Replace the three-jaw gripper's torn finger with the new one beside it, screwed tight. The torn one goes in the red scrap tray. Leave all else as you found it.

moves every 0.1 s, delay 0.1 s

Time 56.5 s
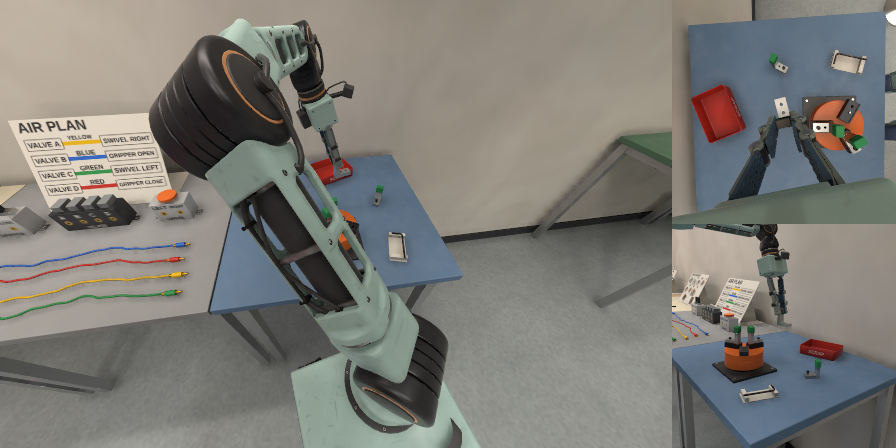C548 R499594394527596511541499409023e474525298

R492523546501472501500
R493523546501472501500
R493522546502472501500
R493522546502472501500
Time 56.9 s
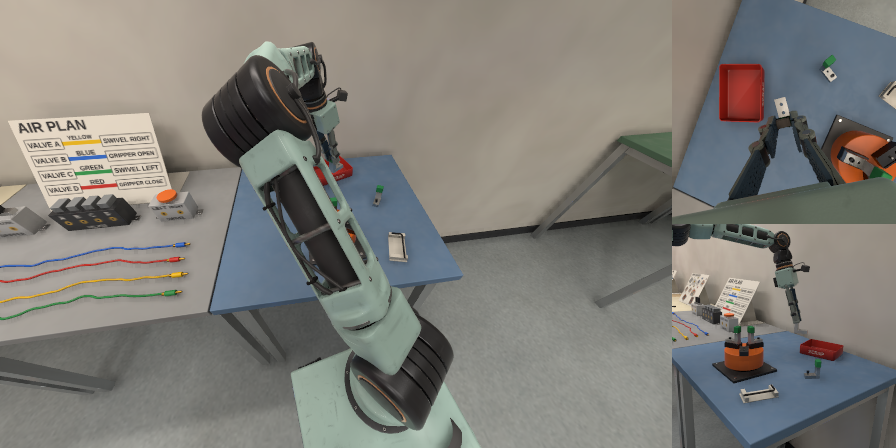C548 R496605416519596522578499437023e480532314

R493522545501472500500
R494520540501476501500
R495517534501480501500
R496512525501484501500
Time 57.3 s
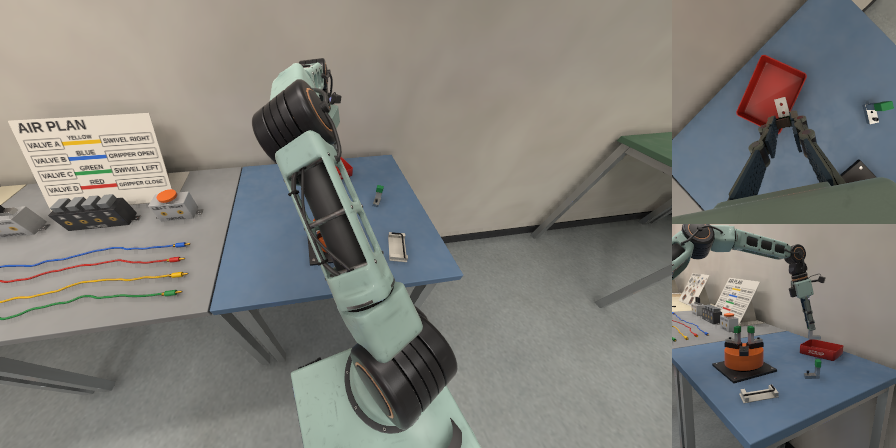C548 R493613432510596527594499467023e486540325

R497509518501488500500
R498505509501494500500
hold
R499500500
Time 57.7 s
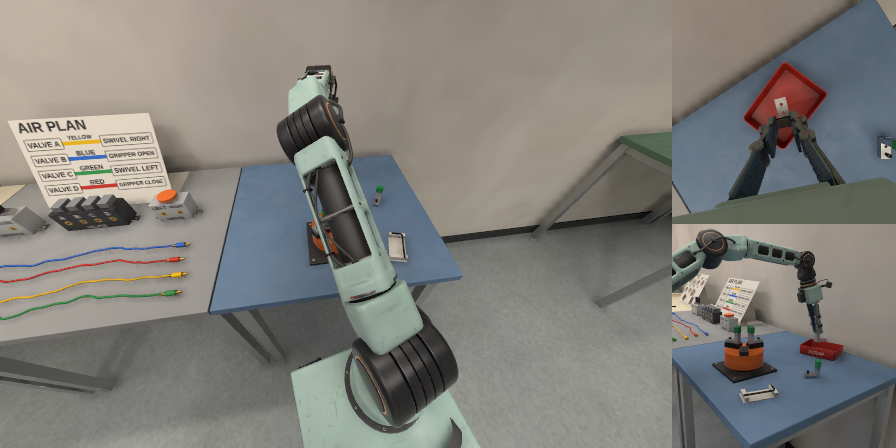C548 R492617441505596529599500484023e490546332

hold
hold
R500506500
R500513501
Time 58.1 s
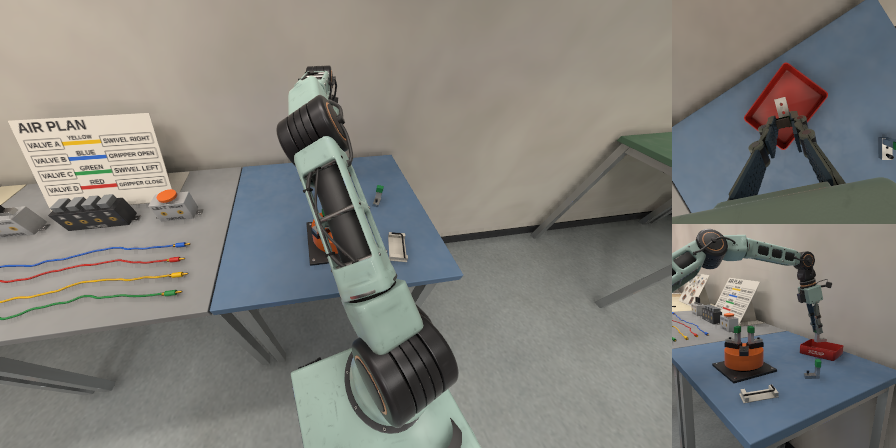C548 R492618441505596529599500484023e490546332

R499521501
R500524501e493508502
R500520501
R500514500
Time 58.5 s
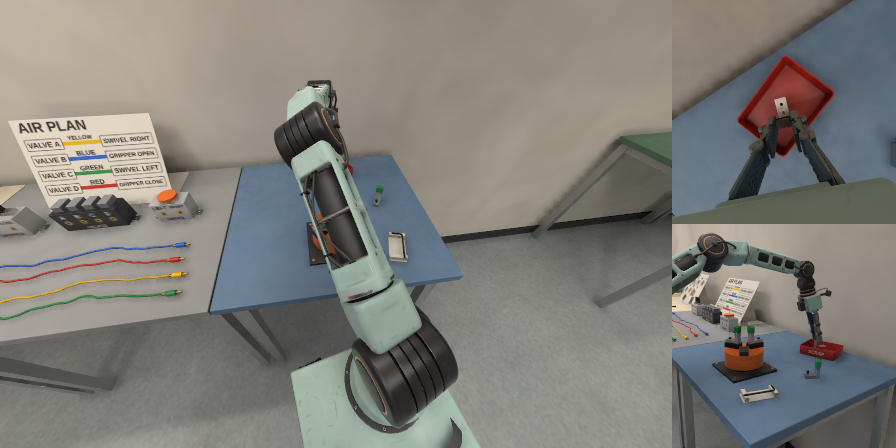C548 R492627441505596529599500484023e488549333

R501509499
R500506500
R500504500
R500503500
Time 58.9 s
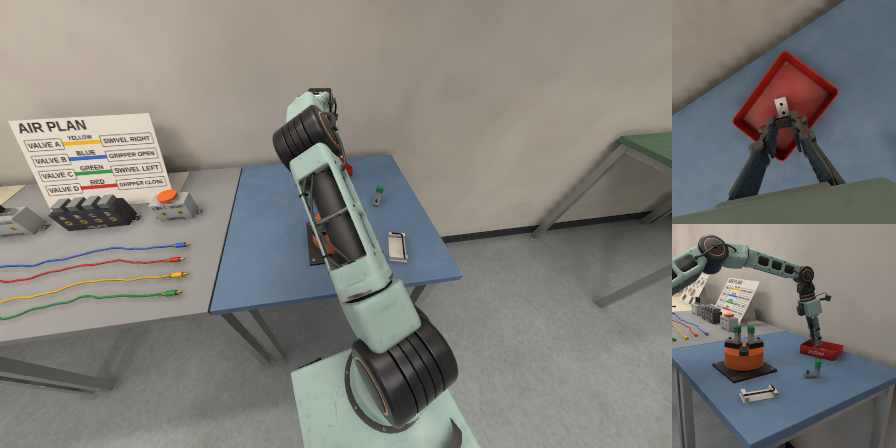C548 R492630441505596529599500484023e487550334

hold
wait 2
R500500500
hold
hold
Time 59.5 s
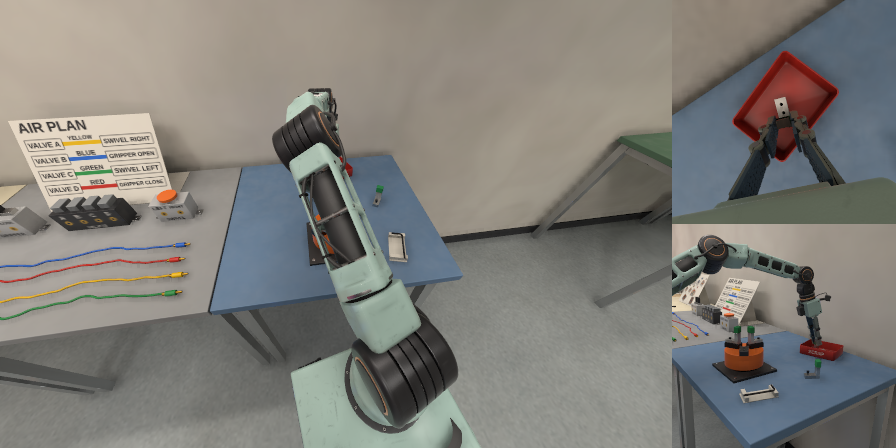C548 R492630441505596529599500484023e487550334

hold
R500501500500500500515
R500501500500500500512
hold
hold
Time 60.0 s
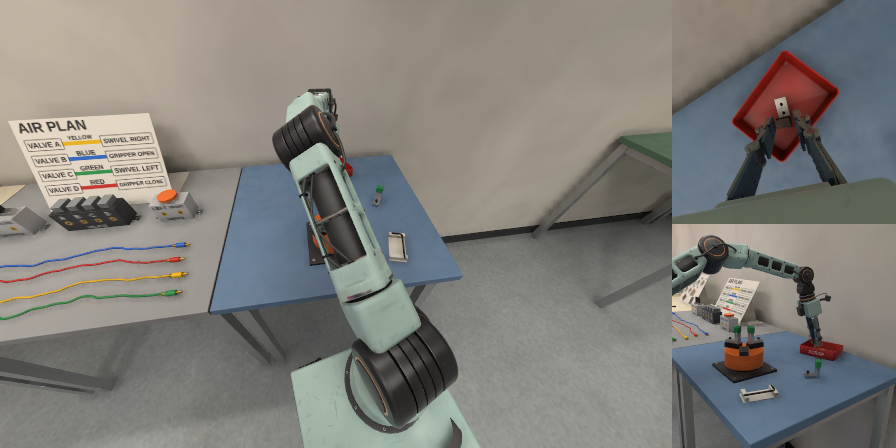C548 R492630441505596529599500484035e487550334

R500496500
R501489499
R504482498500500500509
R509479495499501501500
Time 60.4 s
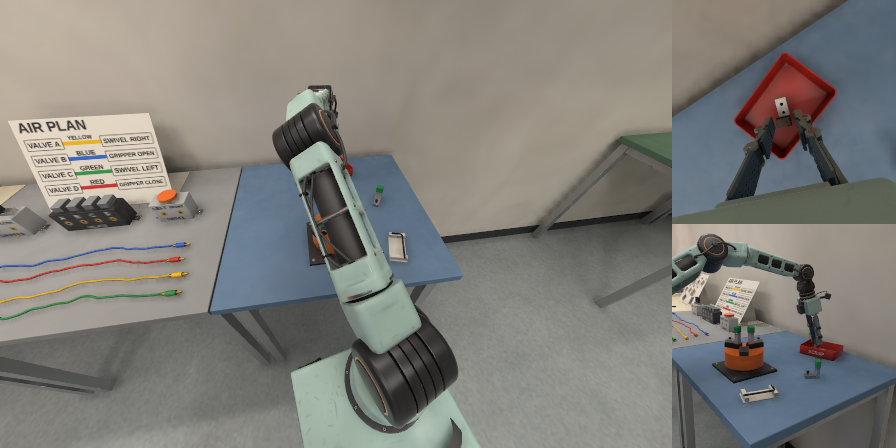C548 R492627441505596529599500484035e488549333

R514480491497502501500
R521485486496503501500
R527491481495504501500
R534496475494504502500
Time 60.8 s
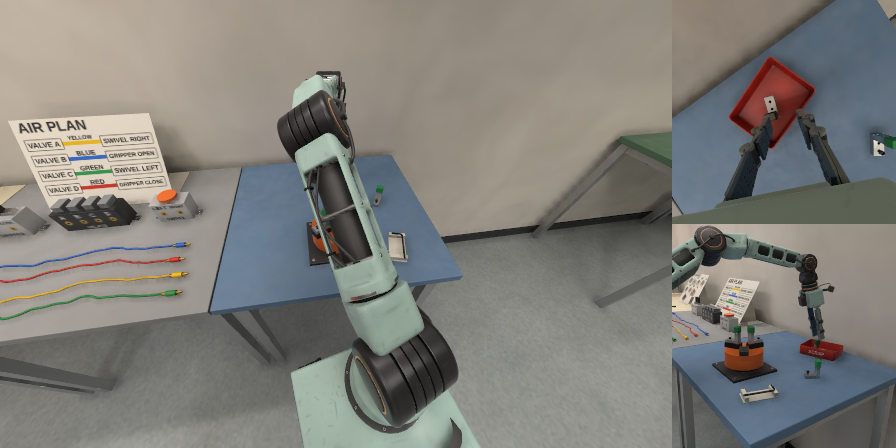C548 R501619434504597524598501480044e492542330

R538499472493505502500
R540501472493505502500
R540501472492505501500
R541501471492506501500e512492498
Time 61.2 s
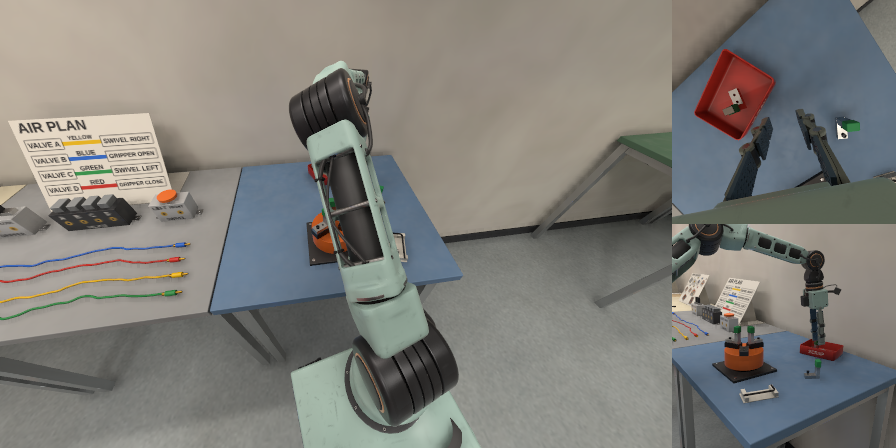C548 R516619424502599515597502474044e497536328

R541501471493506502500e512493498
R540501471493505502500e515494499
R536502475493504501500
R526504482494503501500
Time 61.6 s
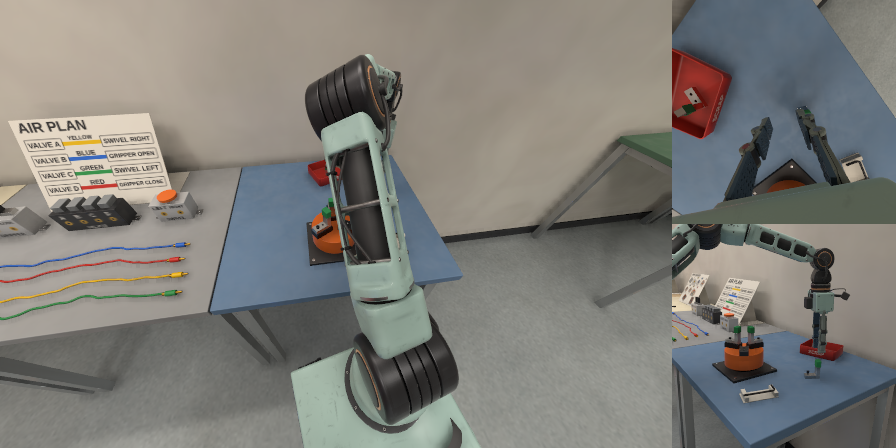C548 R536620410500600504594501465044e504532327

R515505489496502500500
R507504494
R503503497
R502502500500501500500
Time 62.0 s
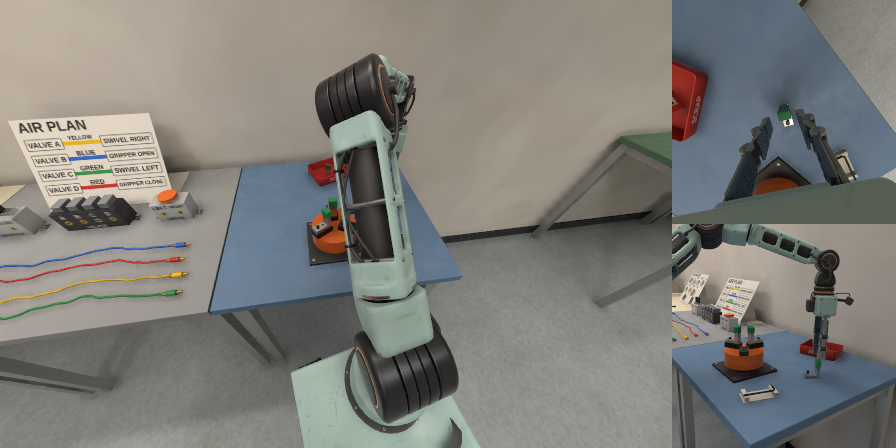C548 R540621406500600500593500464044e506532327

hold
R500500500
hold
hold
R499505500
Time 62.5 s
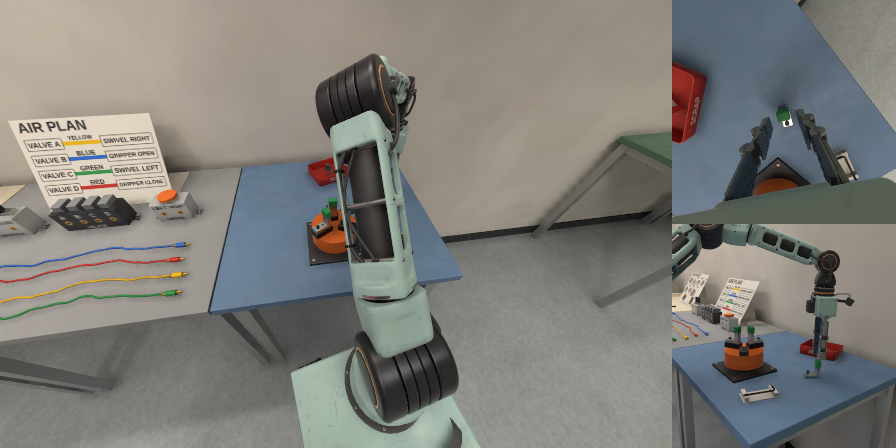C548 R540622406500600500593500463044e506532327

R499511500500499500500
R499516500
R500517500
R500514500
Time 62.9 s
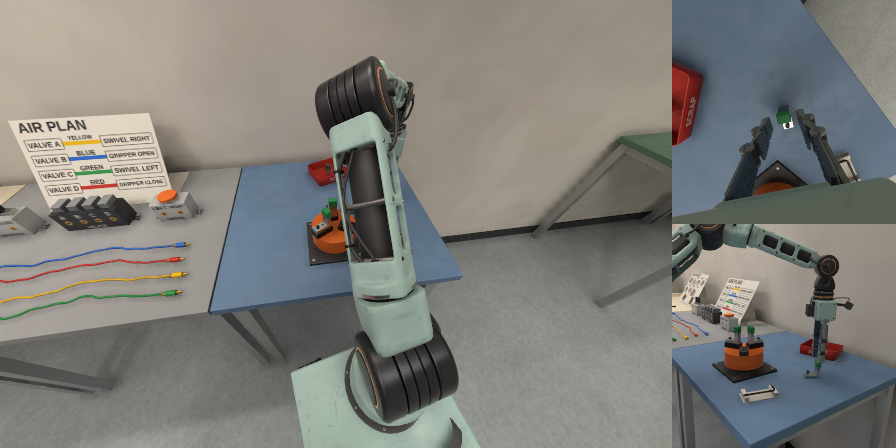C548 R540626406500600500593500464044e506533328

R500509501
R500505501500500500500
R499504500
hold
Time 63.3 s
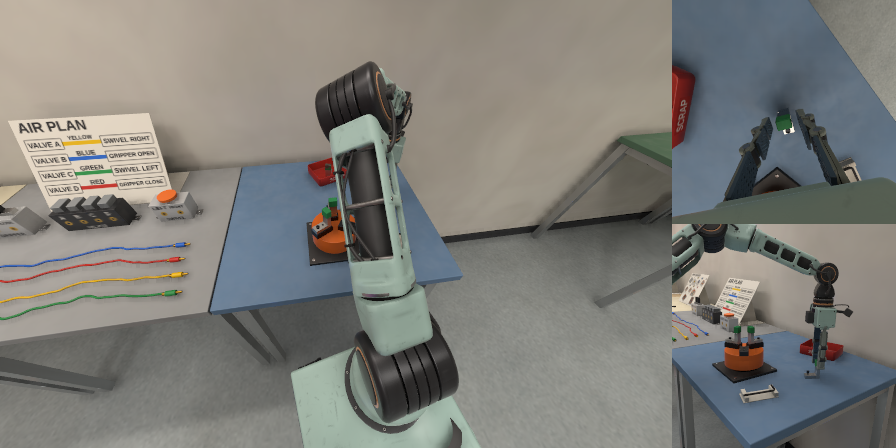C548 R540630406500600500593500464044e506535329

hold
R500500500500500500460
R500500500500500500460
R500500500500500500460
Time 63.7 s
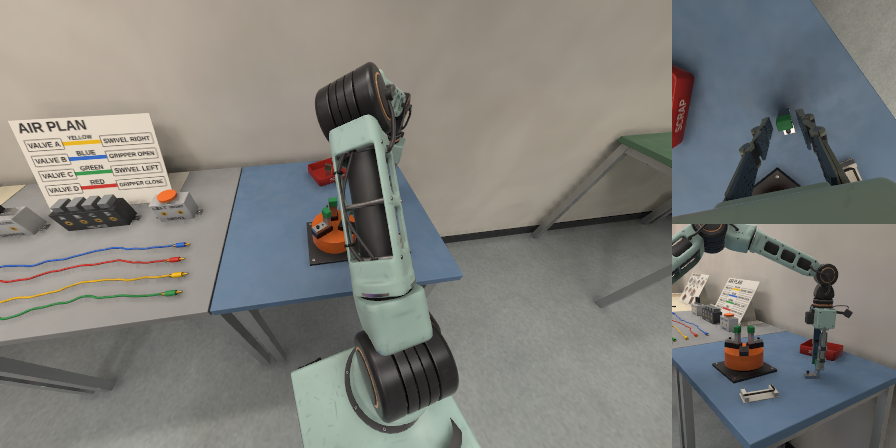C548 R540631406500600500593500464041e506535329

R500500500500500500464
hold
hold
hold
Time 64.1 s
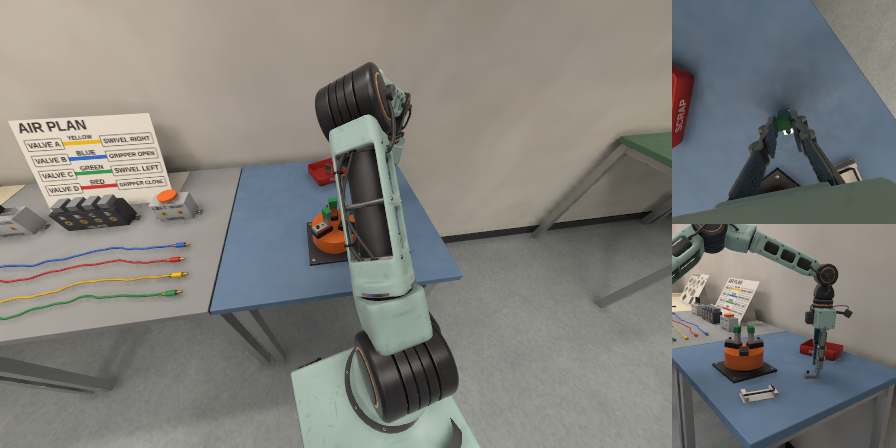C548 R540631406500600500593500464023e506535329

hold
hold
hold
R499490498500499500500
R498479495500496500500
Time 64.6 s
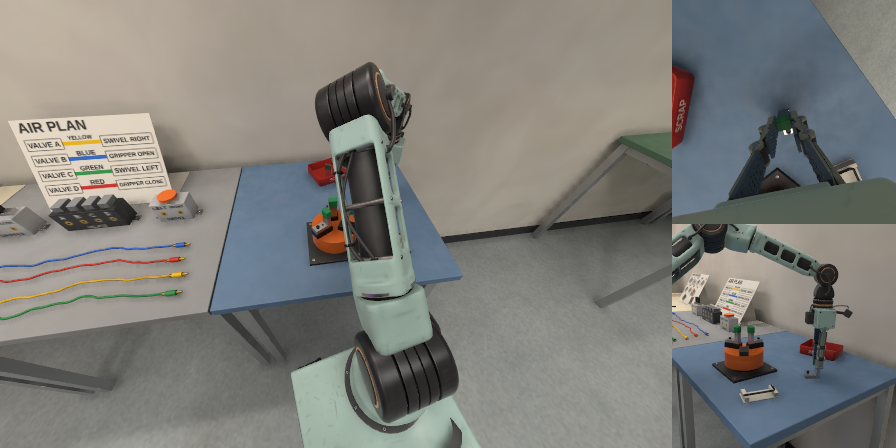C548 R540631406500600500593500464023e506535329

R493469488500490500500
R487465481499483500500
R481464473499477500500
R479466469500474500500
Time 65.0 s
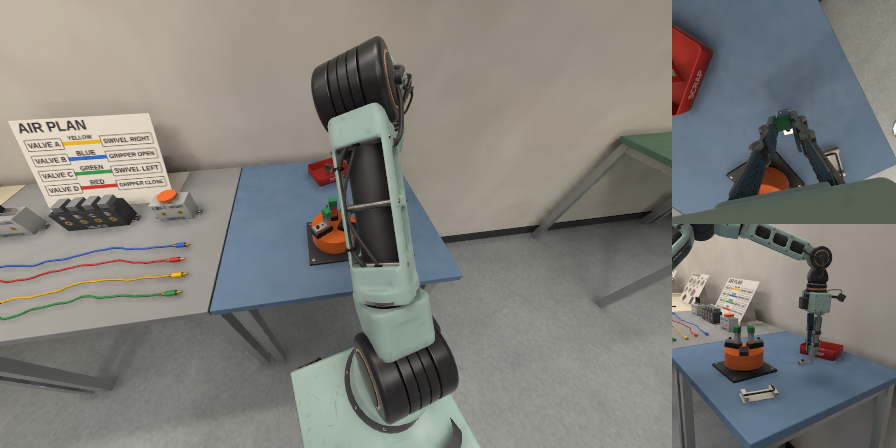C548 R535617400500600500598500482023e506527322

R478466467500472500500
R477466466499471500500
R478467467499472500500
R478467468499472500500
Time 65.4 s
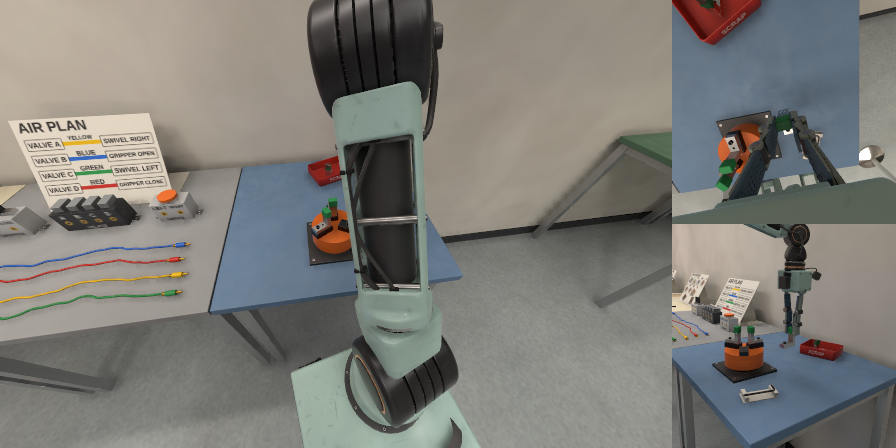C548 R524601384500600501595500530023e508512299

R478468467499472500500
R477472466499472500500
R476479464499470500500
R475486464499468500500
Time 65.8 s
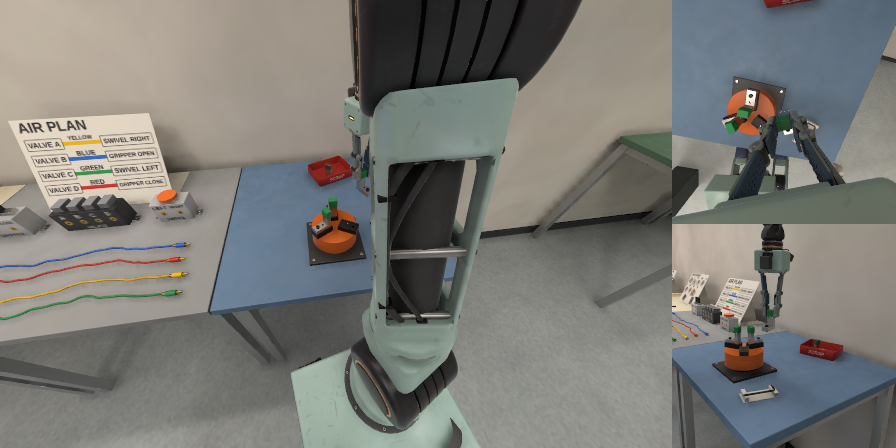C548 R514589369500600501573500568023e514505281

R476494466499470500500
R479501471499475500500
R486512480499483500500
R492521488499489500500
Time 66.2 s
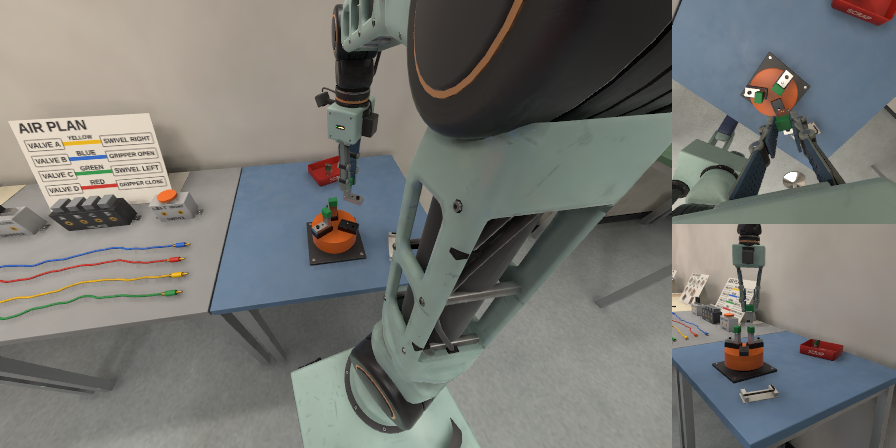C548 R506588357500600501545499589023e519503272

R496528494499494500500
R497532497
R499527499
R500520500
